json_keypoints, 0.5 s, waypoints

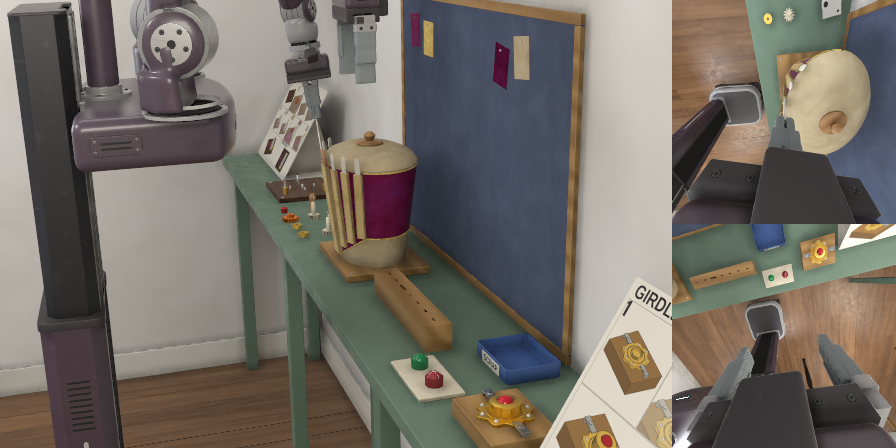R 314 -259 525, 0 0 -100, 0 -100 0, 94. L 377 404 342, 11 -6 -99, 97 -22 12, 2. Base. Camera -20 -1634 726, 20 93 -30, 98 -22 -3
{"right": {"points": [313.7, -258.7, 645.3, 313.6, -201.7, 525.3, 313.6, -315.7, 525.3]}, "left": {"points": [363.9, 411.1, 461.3, 387.5, 401.4, 343.5, 366.6, 406.1, 340.9]}, "base": [0.0, 0.0, 0.000]}

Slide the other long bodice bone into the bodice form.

{"right": {"points": [314.5, -258.0, 644.9, 314.4, -201.1, 524.9, 314.4, -315.1, 525.0]}, "left": {"points": [372.5, 407.2, 381.8, 396.0, 398.1, 264.0, 376.6, 402.3, 261.5]}, "base": [-0.1, -0.1, 0.000]}
